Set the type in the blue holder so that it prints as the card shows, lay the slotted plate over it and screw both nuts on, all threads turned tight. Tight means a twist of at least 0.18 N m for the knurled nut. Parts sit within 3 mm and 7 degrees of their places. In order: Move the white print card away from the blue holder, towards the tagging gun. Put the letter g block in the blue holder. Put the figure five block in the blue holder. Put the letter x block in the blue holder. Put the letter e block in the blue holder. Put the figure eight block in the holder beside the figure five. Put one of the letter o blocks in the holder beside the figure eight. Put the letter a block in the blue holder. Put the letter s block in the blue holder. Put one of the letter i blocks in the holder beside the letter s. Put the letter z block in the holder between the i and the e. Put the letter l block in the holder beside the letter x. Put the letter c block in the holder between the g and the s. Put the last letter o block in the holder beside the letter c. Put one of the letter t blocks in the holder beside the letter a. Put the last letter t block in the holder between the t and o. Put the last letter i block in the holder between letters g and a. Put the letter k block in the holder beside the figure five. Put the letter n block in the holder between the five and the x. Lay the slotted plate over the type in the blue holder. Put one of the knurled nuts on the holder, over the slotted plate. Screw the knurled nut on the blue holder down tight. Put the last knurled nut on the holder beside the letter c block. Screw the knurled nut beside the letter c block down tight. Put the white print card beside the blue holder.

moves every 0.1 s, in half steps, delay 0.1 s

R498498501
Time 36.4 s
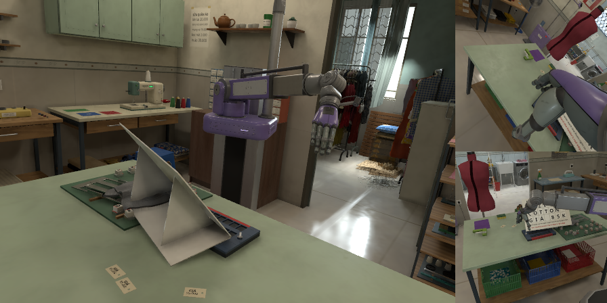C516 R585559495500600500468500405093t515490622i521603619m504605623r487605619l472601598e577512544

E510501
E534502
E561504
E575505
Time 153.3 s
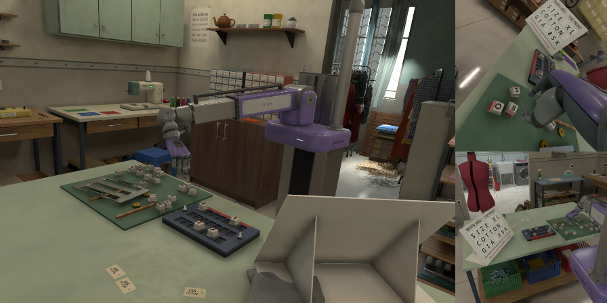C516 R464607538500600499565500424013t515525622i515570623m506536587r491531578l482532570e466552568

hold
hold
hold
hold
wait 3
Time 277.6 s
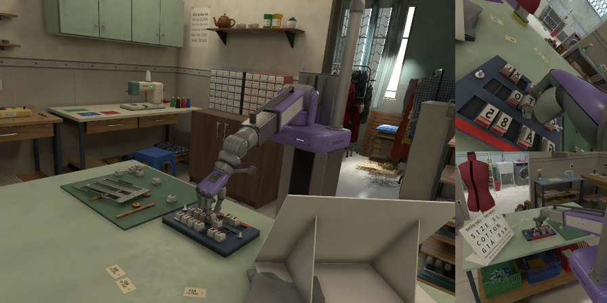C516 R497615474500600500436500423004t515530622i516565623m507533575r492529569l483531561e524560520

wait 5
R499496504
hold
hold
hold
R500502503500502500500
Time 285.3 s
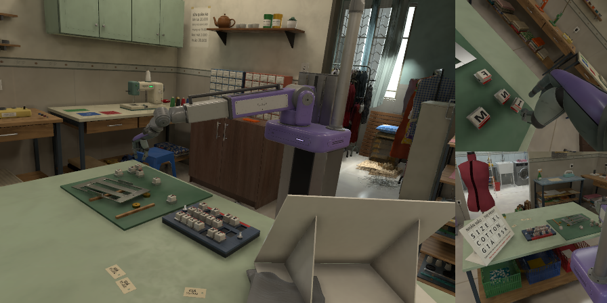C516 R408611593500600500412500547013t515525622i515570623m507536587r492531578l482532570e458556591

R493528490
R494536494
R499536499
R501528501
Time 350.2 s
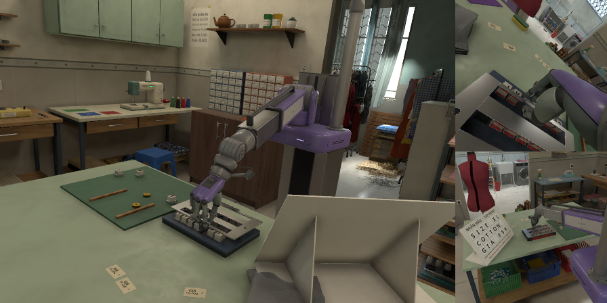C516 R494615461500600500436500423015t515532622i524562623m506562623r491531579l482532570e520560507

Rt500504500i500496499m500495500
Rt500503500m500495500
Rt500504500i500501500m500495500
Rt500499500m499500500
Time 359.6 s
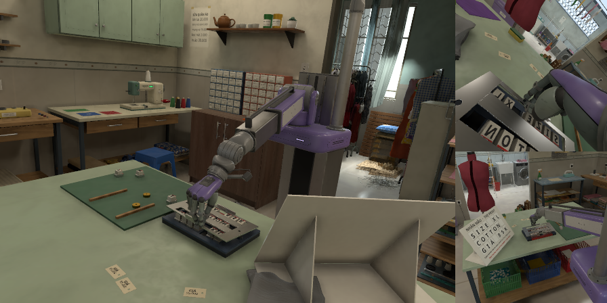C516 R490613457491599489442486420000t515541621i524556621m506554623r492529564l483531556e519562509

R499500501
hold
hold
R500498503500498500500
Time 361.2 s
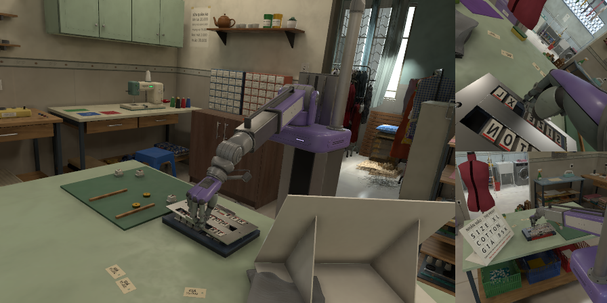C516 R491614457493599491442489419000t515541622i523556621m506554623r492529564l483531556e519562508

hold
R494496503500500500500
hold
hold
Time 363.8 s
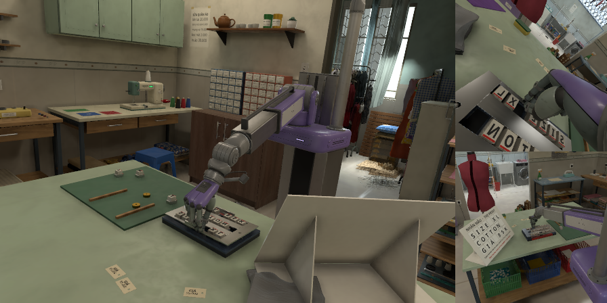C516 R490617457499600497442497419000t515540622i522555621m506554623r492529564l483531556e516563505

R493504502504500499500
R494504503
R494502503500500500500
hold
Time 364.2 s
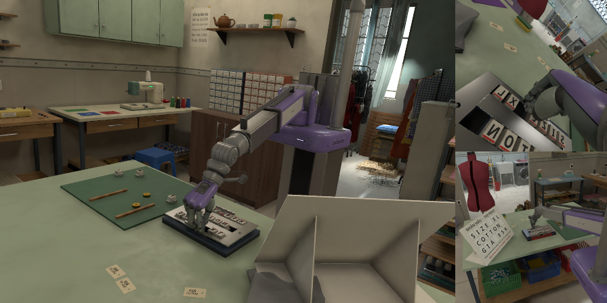C516 R490618457500600500441500419000t515540622i522555621m506554623r492529564l483531556e515562503

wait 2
R494500503t499513495i500495499m499490495r500500499
Rt499500500i500499500m500499500r500500499l500500499
Rt500499500i500501500m500501500r499500500l500500499
Rr499500500l500500501
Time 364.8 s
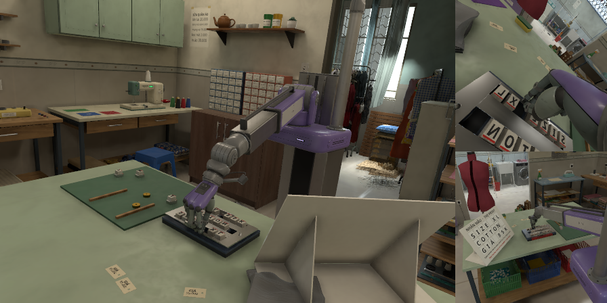C516 R490618457500600500441500419001t515539622i523555621m506554623r492529564l483531556e515563503

Rt499500499i500502499m500501499r500501500l500500501
Ri500502500m500502500r501500500
Rt499499499i500502500m500503500
hold
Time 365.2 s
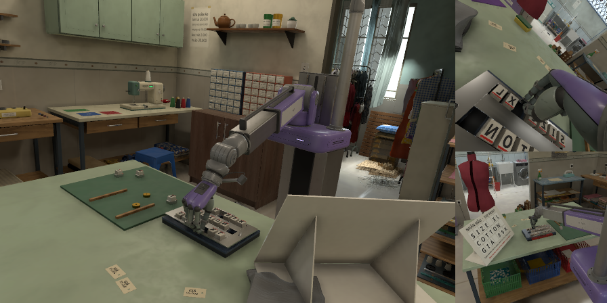C516 R489618457500600500441500419005t515536622i522557621m506556622r492529565l483531556e515563503

R500496503i500499500
R500492503i500498500
R500484503i500497500
R500476503i500497500
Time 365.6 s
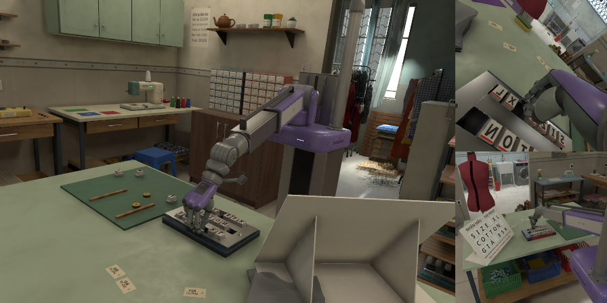C516 R489618457500600500441500419007t515536621i522557621m506558623r492529565l483531556e515562503

R500466503t500495500i500504501m500505500r499500503l500500504
R500460503t500491500i501512501m500510500r499499505
R500466503t500488500i501516501m500513500r499501509l500500506
R500480500t500490500i501514501m500510500l500501509
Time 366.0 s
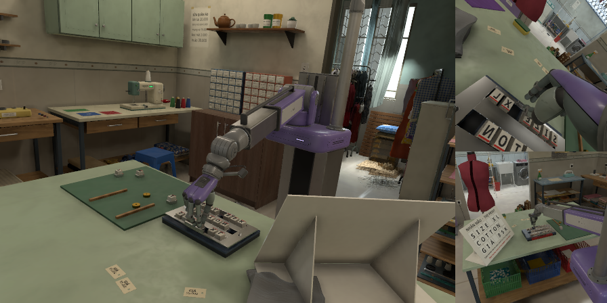C516 R489612457500600500441500419015t514532621i522560622m506563623r492529568l483531559e515557504

Ri501508501m500506500r500503507
R500498503i500502500l499501507
Rr500501503l500500504
Rt501500501i500499500l500501502
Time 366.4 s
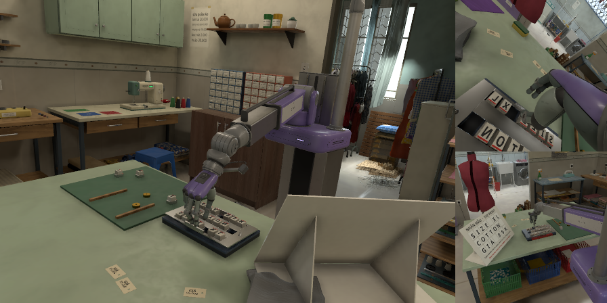C516 R489610457500600500441500419036t514522621i524573623m506573623r492531576l482532568e515555503

Rl500501502
hold
Rl500500501
R499496504
R489484511
R473474522
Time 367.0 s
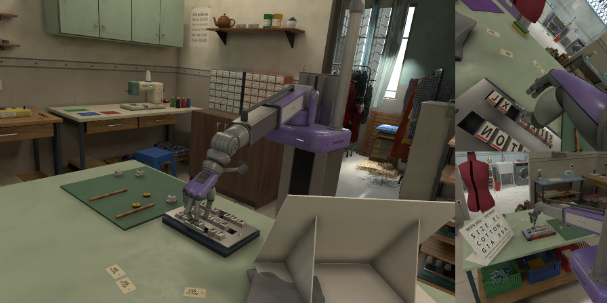C516 R489609457500600500441500419036t515522622i524573623m506573623r491531578l482532570e515555504

R451476539500502500500
R430484555
R413490569500502500500
R405494575500502500500
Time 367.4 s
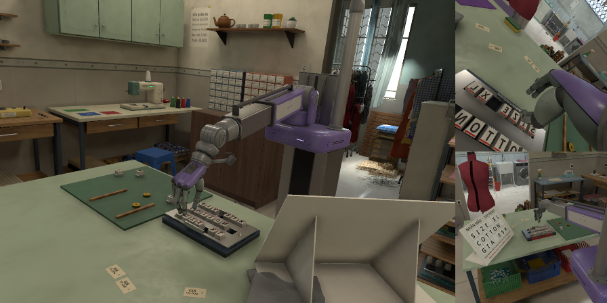C516 R478606466500600500441500420036t515522622i524573623m506573623r491531578l482532570e507552510

R402498575500502500500
R401498576500502500500
R402498578500504500500
R402498578
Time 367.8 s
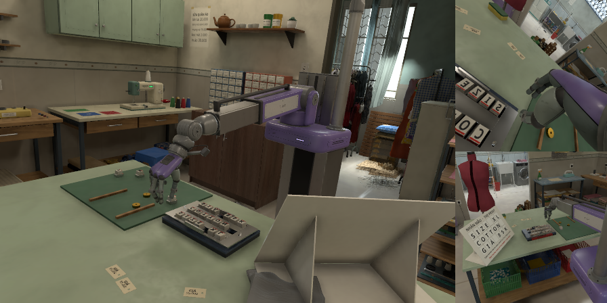C516 R457605481500600500440500420036t515522622i524573623m506573623r491531578l482532570e490552522

R402498578
R405500575501502501500
R417514565
R434528553500502500500
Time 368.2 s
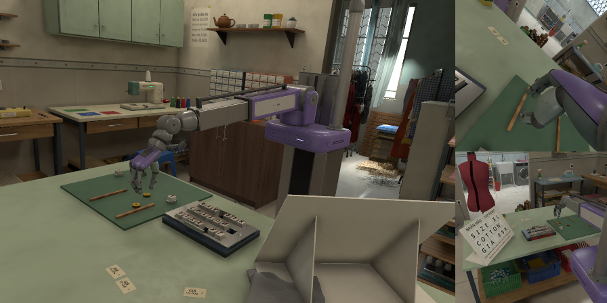C516 R437606496500600500438500421036t515522622i524573623m506573623r491531578l482532570e473552535

R459536533
R480534517
R496522507
R500506503
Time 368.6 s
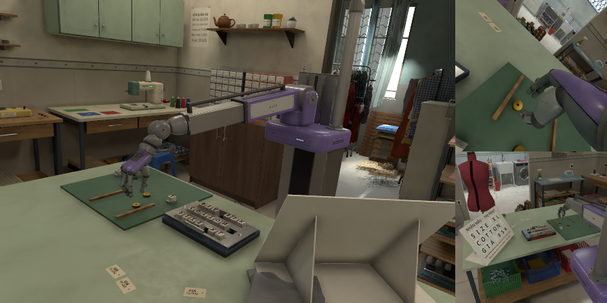C516 R430613502501600500438500422036t515522622i524573623m506573623r491531578l482532570e464558541

hold
hold
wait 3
R506514497
R508532494
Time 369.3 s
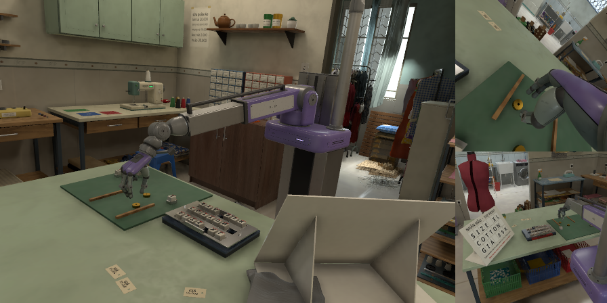C516 R430614502500600500438500422036t515522622i524573623m506573623r491531578l482532570e464559541

R507538496
R504534499
R501524501
R501516501
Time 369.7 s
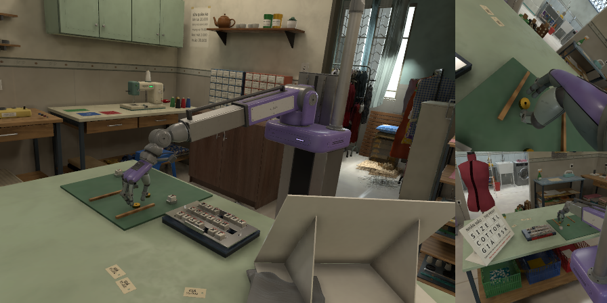C516 R431621501500600500438500422036t515522622i524573623m506573623r491531578l482532570e465565540

R501508501
R501502501
hold
Rt500504500i500498500m500497500
Rt500507500i500494500m500494500
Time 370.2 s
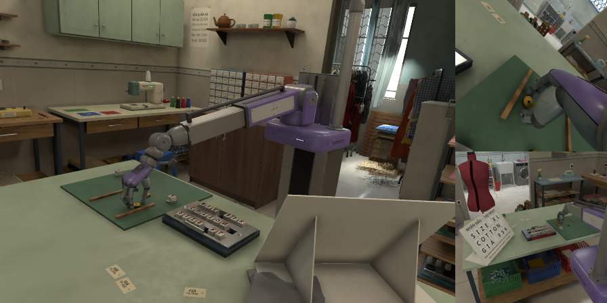C516 R431623501500600500438500422035t515522622i524573623m506573623r491531578l482532570e465567540

Rt500506500i500491500m500491500
Rt500506499i500496500m500496500
Rt500506499i500495500m500495500
hold
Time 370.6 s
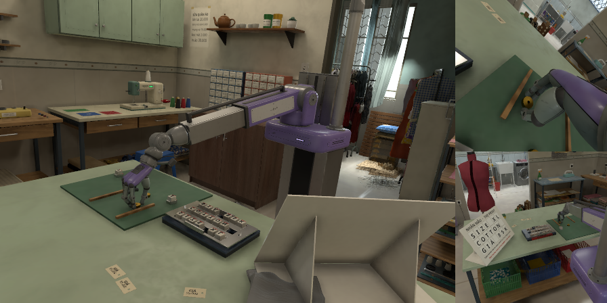C516 R431623501501600500438500422024t515526622i524565623m506566623r491531578l482532570e465567540

Rt500505500
Rt500503499i500499500m500499499
Rt501507497i499497499m500497498r500499497l501500499
Rt501511496i499495499m500495498r500499496l501499496
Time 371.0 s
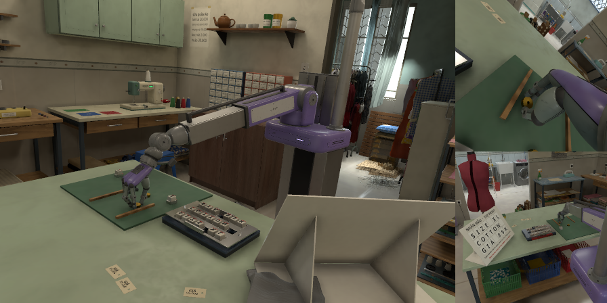C516 R431623501501600500438500422020t515529622i524563623m506564623r491531578l482532570e465567540

R499490501r500499496l502499496
R500474503t500506498i500497499m500496499r500499496l502499496
R501454501r500499496l501499496
R501434501r500499496l501499496
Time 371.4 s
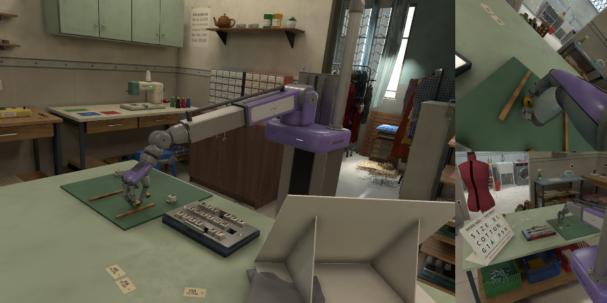C516 R431620501500600500438500422019t515530621i524563623m506564623r492530574l483531565e464566540

R501438501r500499496l501500497
R500466503i499497500r500499496l501500498
hold
Rr500500496l500500498
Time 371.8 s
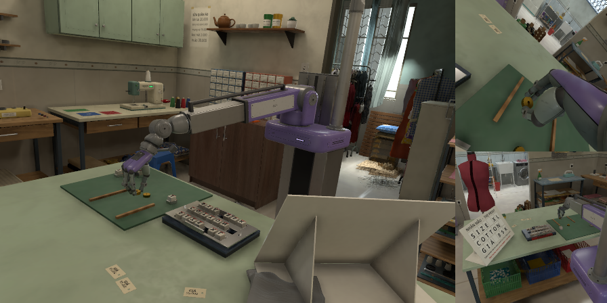C516 R431611501500600500438500422019t515529621i524563623m507564623r492529570l484530561e465557540

R501498501
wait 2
Rr500500497
R503498500
hold
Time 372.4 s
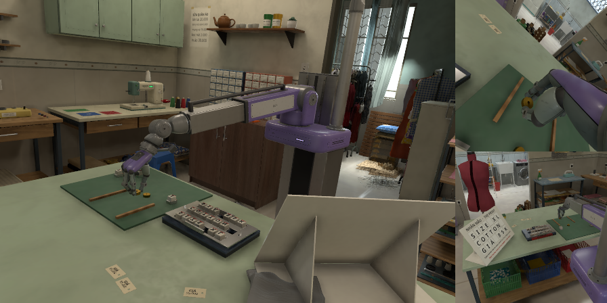C516 R431611501500600500438500422019t515529621i523563623m507564623r492529567l483530559e465557540

hold
hold
R508478500500498500500
R521460493500494500500
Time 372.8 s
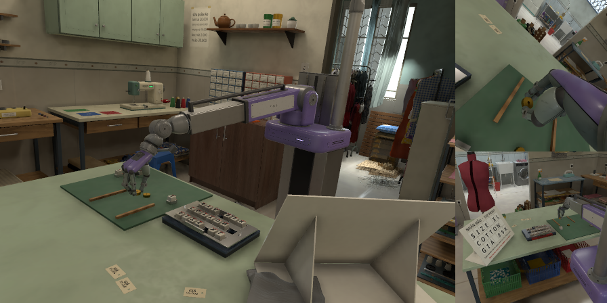C516 R431611501500600500438500422019t515529621i523563623m507564623r492529566l483530558e465557540

R549454478500488500500
R573462465499480501500
R594478455500472500500
R610490448500468500500t501508498
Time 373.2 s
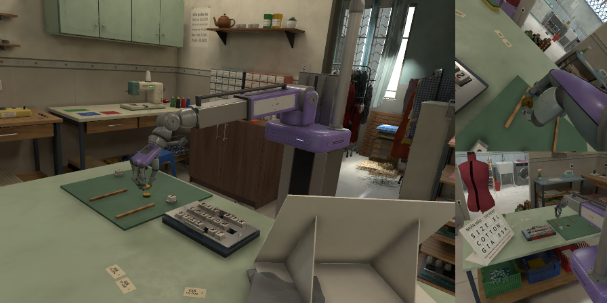C516 R442603495500600500447500415019t515529621i523563623m507564623r492529566l483530558e472550537

R612496445500468500500t501509498i500496499m499495498r500500497l500501500
R612498445499468499500t501510498
R615498445499466499500l501500499
R615498445499466499500i499495499m500494498
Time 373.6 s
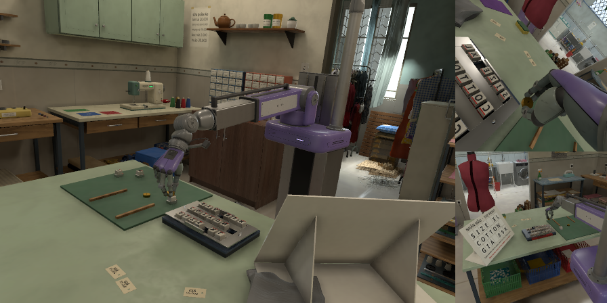C516 R466603483499600500468500405018t515530622i524563623m506564623r492529565l483531558e487549530

R612498445499466499500l501500500
R612498445500468497500
R615498445500468497500
R614498446500466500500
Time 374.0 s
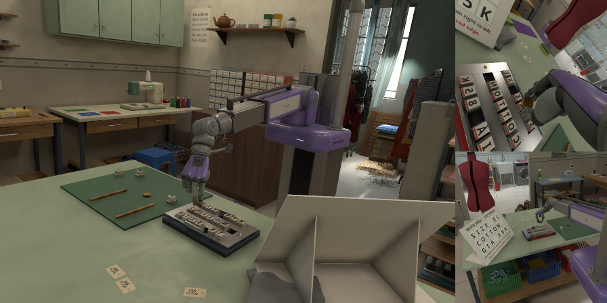C516 R490603471500600500491500400018t515530622i524562623m506563623r492529564l483531557e502549521

R614500446499466499500
R610504448499468499500
R593522453499472499500
R570540465499478499500
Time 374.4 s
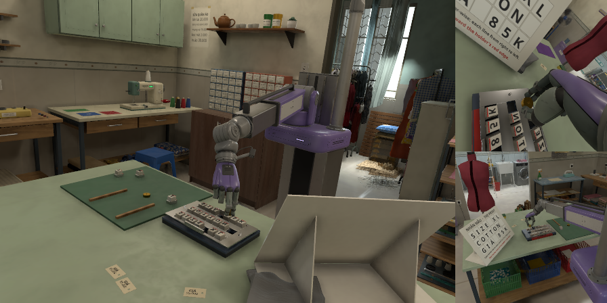C516 R513604460499600500514500401018t515530622i524562623m506563623r492529564l483531557e516550510

R541546481
R514540494
R501524501
R499508501500500500500t500507498i499497499m500496499
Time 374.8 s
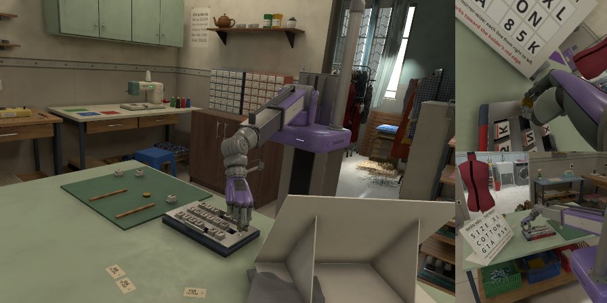C516 R520613456500600500521500402018t515530622i524562623m506563623r492529564l483531557e522557505

R500498503r499501499l500500501
Rl500500502
hold
hold
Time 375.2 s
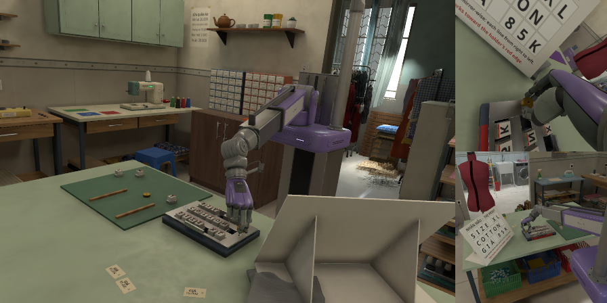C516 R520613456500600500521500402019t515530622i523563623m506564623r492529565l483531557e522558505

hold
hold
hold
R497496503
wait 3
R499498504
R499500507
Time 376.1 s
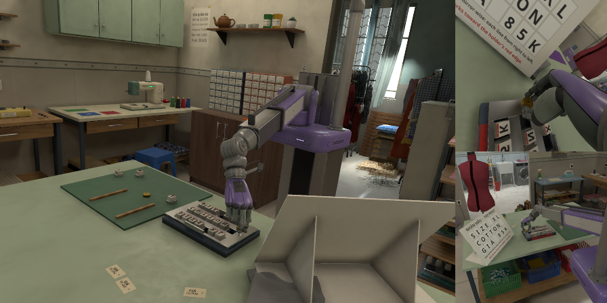C516 R520613456500600500521500402019t515530622i523563623m506564623r492529565l483531558e521558505

R500502506
R500504503
R499504501
R500504503
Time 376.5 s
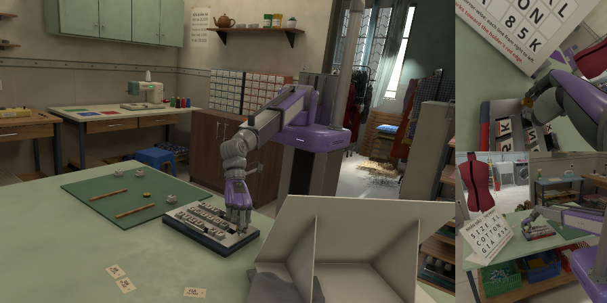C516 R520614456500600500521500402019t515530622i523563623m506564623r492529565l483531558e521559505

R500502503
R500502503
hold
R500502503
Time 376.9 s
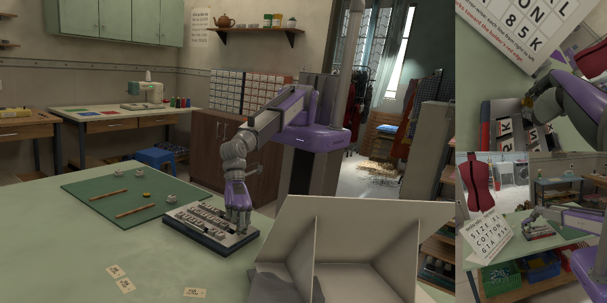C516 R519615457500600500521500402018t515530622i523563623m506564623r492529565l483531558e521560505

R500504503m500495498r500500499
R500504503t500509498
R499504501t500510497i500496499m500494498r500500498l501500500
hold
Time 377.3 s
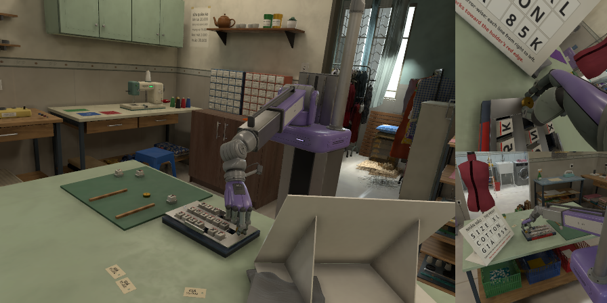C516 R520615457500600500521500402018t515530622i523562622m506563623r492529565l483531558e521560505

Rm500495498
Rl501500500
hold
R500500503
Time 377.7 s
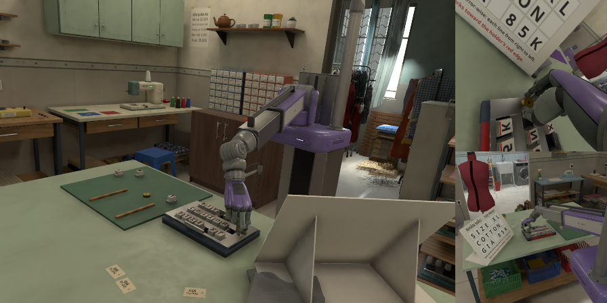C516 R519615457500600500521500402018t515530622i524562622m506563622r492529564l483531557e521560505

R500494503
R500492500
R500492500
R500494500
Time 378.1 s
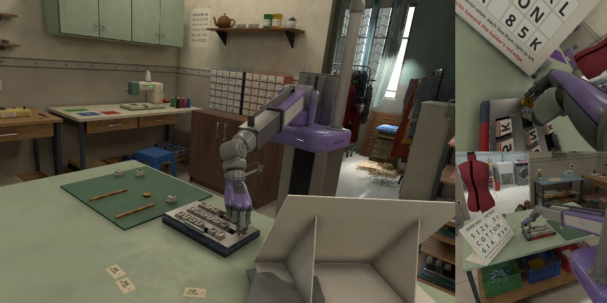C516 R519615456500600500521500402018t515530622i524562622m506564622r492529564l483531557e521560505

hold
hold
R501500501
hold
R500502503
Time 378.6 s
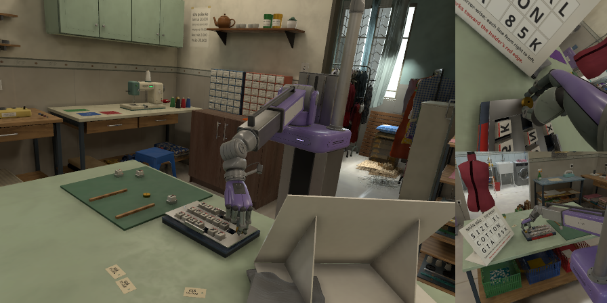C516 R520615456500600500521500402018t515530622i524562622m506564622r492529564l483531557e521559505

hold
R500502503
R500502503
R499502501
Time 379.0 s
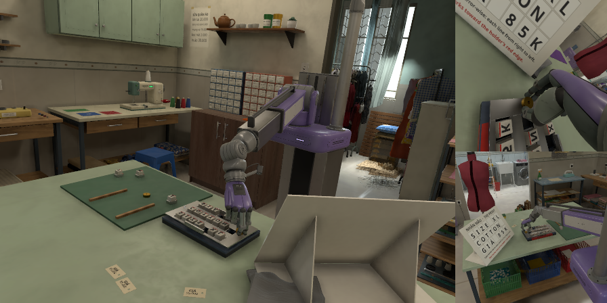C516 R520616456500600500521500402018t515530622i524562622m506564622r492529564l483531557e521560505

R499500501
hold
hold
R500498503
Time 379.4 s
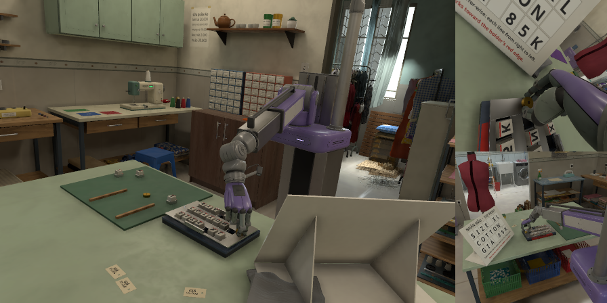C516 R519616456500600500521500402018t515530622i524562622m506564622r492529564l483531557e521561505

R500500503
R500500503500504500500
R500500503500514500500
R500498503500540500500
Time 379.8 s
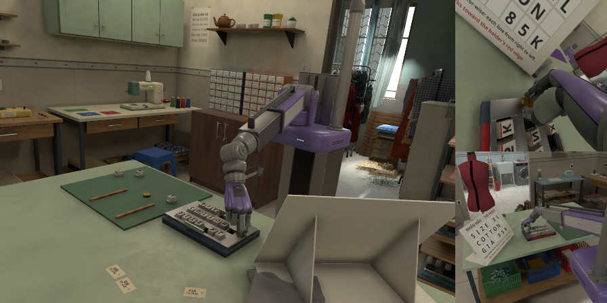C516 R520617456500600500519500402018t515530622i524562622m506564623r492529564l483531557e522561505

R499498501500566500500
R501498501500584500500
R501498501499594501500t502509497m500493497
R501498501499598501500
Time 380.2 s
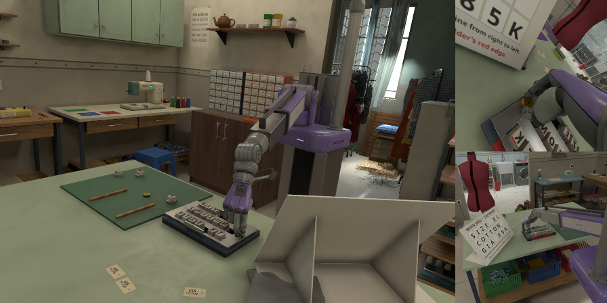C516 R520617456501600501471501404018t514530622i524563622m506564623r492529564l483531557e531561506

R500498500499602501500
R501498499501604501500
R501498499501606501500
R500496500501610501500
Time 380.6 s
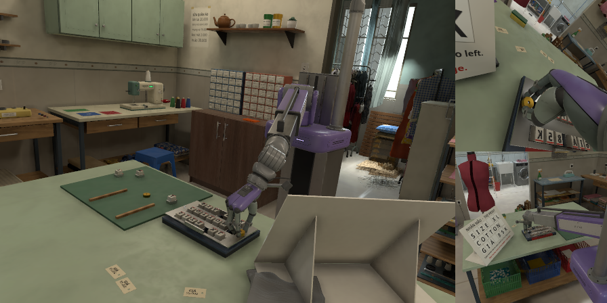C516 R520617456501600500414501448018t515530621i524562622m507564622r492529564l483531557e546561499

R499496499501610501500
R499498499503608503500
R500498500503608503500
R500496500503600500500t504510497i499497500m499494498
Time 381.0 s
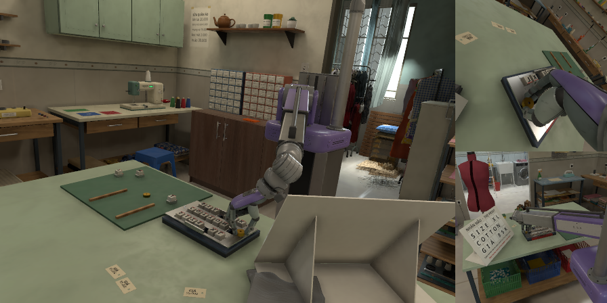C516 R519617456500600499403500524018t514530621i524562622m507564622r492529564l483531557e552562480

R499496499501590499500
R499496499501564499500
R500498500503534500500
R500498500501514499500
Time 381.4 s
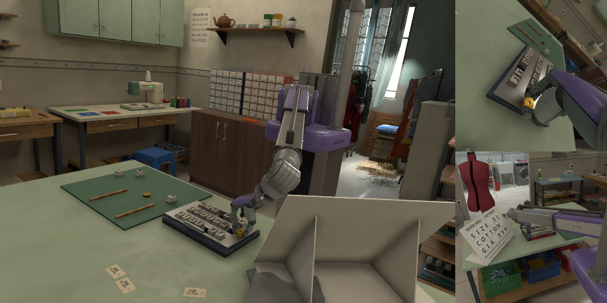C516 R519617456499600499430500571018t515530621i524562623m506565623r492529564l483531557e548562464

hold
hold
R500498500501494499500t503508498
R500498500501486499500t501504499i500499500m500497499r500500499
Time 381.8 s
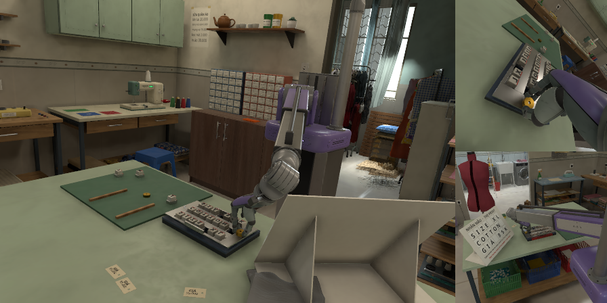C516 R519617456499600500432500574018t515531621i524562623m506565623r492529564l483531557e547562462

R500498500501460499500t500499500i500501500m500501500r500500501l499500500
R500498500501432499500r499500500l499500500
R500498503500408500500t500499500i500501500m500501500r500500499l501500500
R501498504499396499500t500499500i500501500m500501500r500500499l501500500
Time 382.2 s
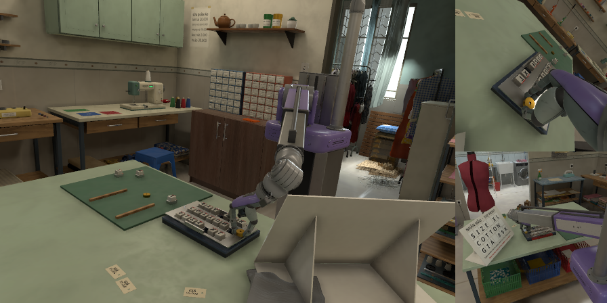C516 R519617455500600501411500546020t515529621i524563623m506566623r492529565l482531557e550562468

R501496504499390499500t499498500i500502500m500502500
R500496506499388501500t499496500i500504500m500504500
R500498506499388501500m500503500
R501498504499390499500t499497499
